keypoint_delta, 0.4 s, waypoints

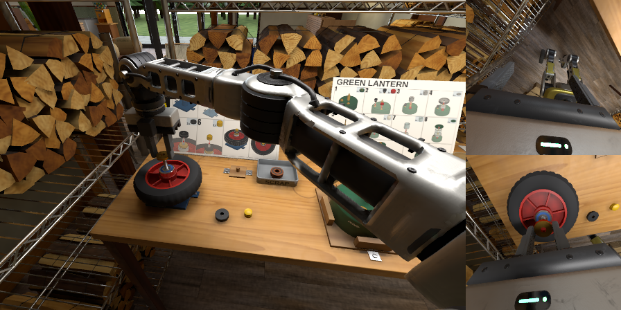R -186 318 430, 0 100 0, 99 0 -13, 35. L -293 163 21, 0 100 0, 91 0 40, 110. Base. Head -24 37. Camera 474, 0 60 80, 100 0 0

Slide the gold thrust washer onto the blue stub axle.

R500504501510499499490499502 L500500500 B500500500
